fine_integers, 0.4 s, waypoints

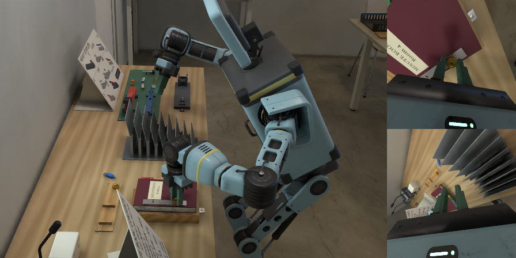R 457 -103 1066, 38 33 -86, -56 -66 -50, 18. L 437 318 861, -1 0 -100, -50 86 1, 24. Base. Camera 633 1623 1916, -16 -85 -51, -99 16 4
45673,-10270,106612,-24827,9434,-3451,1777,43694,31837,86080,8162,-30198,-52,2371,0,0,0

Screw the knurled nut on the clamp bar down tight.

45724,-10265,106654,-24781,9461,-3410,1777,43835,31830,86087,-5163,-30905,55,0,-21,6,-1
